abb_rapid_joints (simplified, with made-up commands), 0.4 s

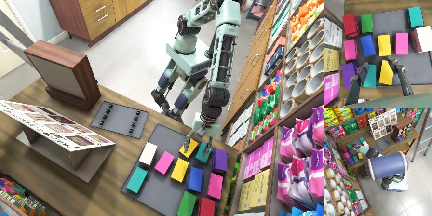R joints -74 43 -17 90 9 29 13, 360 558 953, 27 25 -93, 69 -73 0, 67. Torso joints 397. Base. Camera 669 684 1656, -35 -46 -82, -85 52 7
MoveAbsJ [-73.8,42.8,-16.6,89.6,8.5,28.6,13.3], v10, fine, tool0;
g_MoveTo 67.2;
Set_torso [397.2];
Set_base [0.0,0.0,0.0];

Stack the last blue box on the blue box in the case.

MoveAbsJ [-74.9,49.0,-16.7,79.5,8.2,32.0,15.7], v150, fine, tool0;
Set_base [0.0,-0.1,0.0];
